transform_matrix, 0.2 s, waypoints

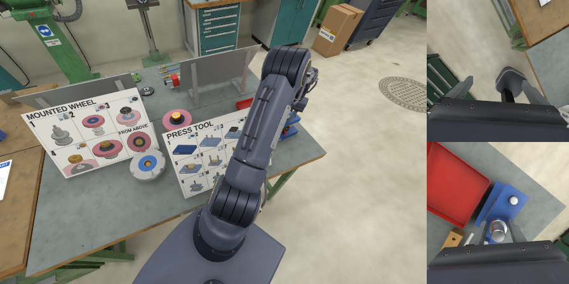R 111 -731 121, 0 -1 -100, -99 -16 0, 47. L 360 479 327, 0 0 -100, 42 -91 0, 110. Base. Head -52 55. Camera 16 -58 739, 36 -45 -82, -78 -62 0
right matrix: 0.159 -0.987 0.003 0.111 -0.987 -0.159 -0.007 -0.731 0.008 -0.002 -1.000 0.121; gripper: 0.047
left matrix: 0.905 0.424 0.002 0.360 0.424 -0.905 0.001 0.479 0.003 0.000 -1.000 0.327; gripper: 0.110
base: 0.000 0.000 0.000
head: -0.902 0.954

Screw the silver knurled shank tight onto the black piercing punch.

right matrix: 0.575 -0.818 0.005 0.111 -0.818 -0.575 -0.005 -0.731 0.007 -0.001 -1.000 0.121
left matrix: 0.905 0.424 0.002 0.360 0.424 -0.905 0.001 0.479 0.002 0.000 -1.000 0.327
